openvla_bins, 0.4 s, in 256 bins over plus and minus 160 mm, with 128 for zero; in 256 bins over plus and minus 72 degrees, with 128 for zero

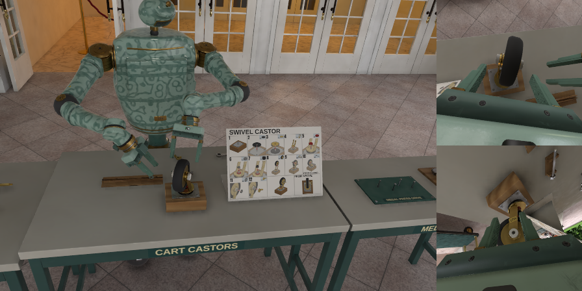R -253 87 1277, 54 69 48, 24 -68 70, 40. L -127 44 1261, -16 99 -1, -98 -15 15, 88. Base. Camera 902, 6 -86 -50

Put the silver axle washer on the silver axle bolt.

128 128 128 128 128 128 94 107 118 149 125 114 122 203 128 128 128
